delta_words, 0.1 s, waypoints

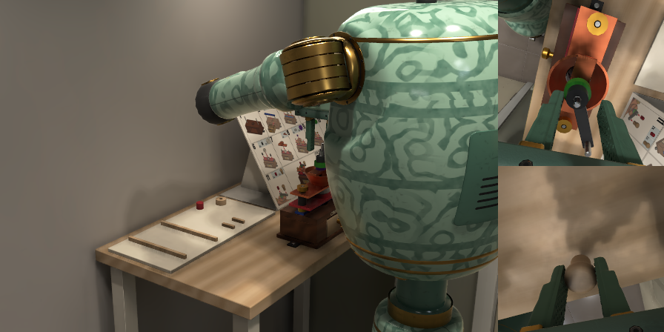R 327 651 1747, 0 100 1, 65 -1 76, 28. L 164 488 1572, 0 100 0, -85 0 53, 36. Base. Camera 697, 0 32 95, 100 0 0

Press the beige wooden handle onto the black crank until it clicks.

R left 22 up 38 near 17 tipaway 0 close 28 L left 23 up 28 away 9 tipaway 2 ccw 6 tipright 1 B500500500
